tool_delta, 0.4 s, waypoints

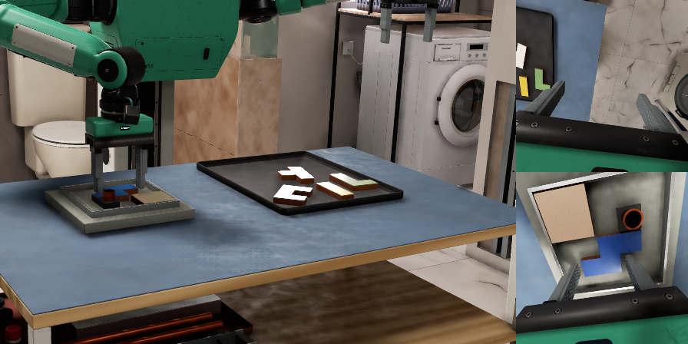R -229 435 1481, 0 100 -1, -85 0 -53, 70. L 334 195 1889, 0 100 0, 86 0 51, 110. Camera 476, 1 26 96, 100 -4 0

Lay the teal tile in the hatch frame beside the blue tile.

R505486475500500499500 L500500500500500500500
